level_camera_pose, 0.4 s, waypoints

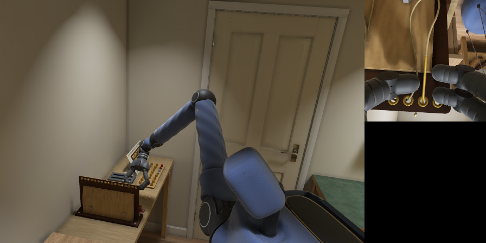R -207 872 1290, -13 66 -74, 98 1 -17, 15, tips 0 -19 159, 15 17 160, -15 21 160. Base. Camera 1073, 2 33 94, 100 -7 0
R448718572487566426598501483015t500500500i500500500m500500500 B500500500

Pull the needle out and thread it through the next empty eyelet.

R449723579488571431599500483014m500497500
